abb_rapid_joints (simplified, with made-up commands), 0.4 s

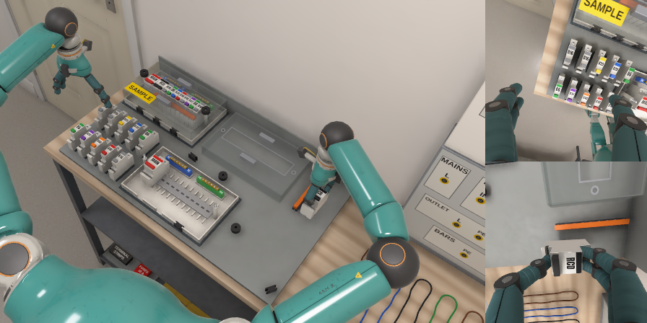R joints 132 76 -94 89 109 -89 57, 565 -277 110, 0 0 -100, 95 -31 0, 37, tips 0 -27 144, 12 27 146, -12 27 146. L joints 133 81 -87 70 -75 104 -72, 576 400 188, 0 0 -100, 0 -100 0, 126, tips 0 75 145, 12 -74 147, -12 -74 147. Torso joints 352. Base. Camera -137 -274 1126, 57 17 -80, 35 -93 6
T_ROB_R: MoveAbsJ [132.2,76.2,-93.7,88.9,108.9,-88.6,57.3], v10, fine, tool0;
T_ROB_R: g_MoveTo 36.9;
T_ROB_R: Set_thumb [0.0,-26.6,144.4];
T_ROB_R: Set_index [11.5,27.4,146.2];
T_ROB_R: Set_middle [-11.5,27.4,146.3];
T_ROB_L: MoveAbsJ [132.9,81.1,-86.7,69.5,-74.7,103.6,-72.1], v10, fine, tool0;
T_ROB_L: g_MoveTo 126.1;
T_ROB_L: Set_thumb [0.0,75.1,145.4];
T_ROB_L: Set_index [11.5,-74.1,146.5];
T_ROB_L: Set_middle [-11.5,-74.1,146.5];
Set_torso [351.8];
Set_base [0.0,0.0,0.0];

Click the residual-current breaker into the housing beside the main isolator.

T_ROB_R: MoveAbsJ [136.5,66.6,-90.9,91.0,111.6,-90.5,69.9], v300, fine, tool0;
T_ROB_R: g_MoveTo 22.2;
T_ROB_R: Set_thumb [0.0,14.4,121.5];
T_ROB_R: Set_index [11.5,-6.9,132.5];
T_ROB_R: Set_middle [-11.5,-8.0,131.6];
T_ROB_L: MoveAbsJ [133.0,81.1,-86.7,69.5,-74.7,103.7,-72.1], v10, fine, tool0;
Set_base [-0.1,0.0,0.0];
